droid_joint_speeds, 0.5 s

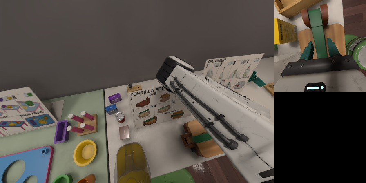R joints -6 71 123 130 -37 -63 133, 437 -287 126, -1 -37 -93, -100 2 0, 48. Torso joints 516. Base. Camera 506 178 680, 47 -12 -87, -25 -97 0

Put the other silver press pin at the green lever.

[-0.07, 0.36, -0.54, 0.35, -0.67, -0.29, -0.12, 0.49, 0.001, 0.000, 0.000, 0.000]
